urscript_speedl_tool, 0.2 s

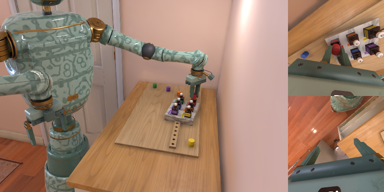R -346 498 668, 0 100 0, 66 0 75, 110. L 283 556 1111, -1 100 1, -83 0 -55, 26. Base. Camera 1526, 0 45 89, 100 0 0

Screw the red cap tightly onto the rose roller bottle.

speedl(in_tool([0.000, 0.000, 0.000, 0.00, 0.00, 0.00]), a=5) # right
rq_move(0) # right
speedl(in_tool([-0.001, 0.002, 0.001, 0.00, 0.00, -0.02]), a=5) # left
rq_move(159) # left
set_base([0.000, 0.000, 0.00])
